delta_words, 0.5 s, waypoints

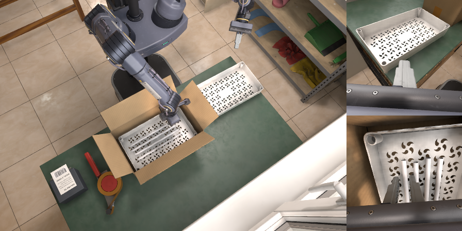R 5 1226 434, -5 100 -3, 53 0 -85, 19. L 365 1167 834, -16 53 -83, -98 0 19, 0. Base. Camera 2074, 2 94 35, 100 -3 0

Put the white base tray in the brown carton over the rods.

R right 82 up 148 away 91 tipnear 1 cw 4 tipleft 2 open 26 L right 0 tipaway 0 B500500500
